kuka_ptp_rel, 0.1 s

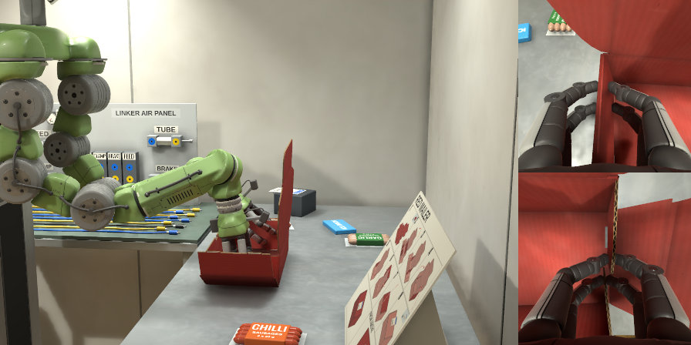R joints -12 -5 59 59 131 128 -123, 553 -111 36, 17 -1 -98, -4 -100 1, 0, tips 19 1 143, 18 14 145, -18 8 143, -18 -7 143. L joints -10 -22 48 85 152 75 -102, 603 132 58, 74 -2 -67, -3 -100 -1, 9, tips 18 10 145, 18 -14 144, -18 -16 143, -18 18 144. Torso joints 675. Base. Camera 702 -1568 531, -7 98 -17, 100 7 -1

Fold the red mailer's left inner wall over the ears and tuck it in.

L: PTP_REL {A1 0.02, A2 0.08, A3 0.00, A4 -0.06, A5 0.01, A6 0.02, A7 -0.02}
L: GRIP(0.0)
L: SET_middle({middle_x 0.0, middle_y 1.1, middle_z -0.1})
L: SET_ring({ring_x 0.0, ring_y 1.5, ring_z 0.6})
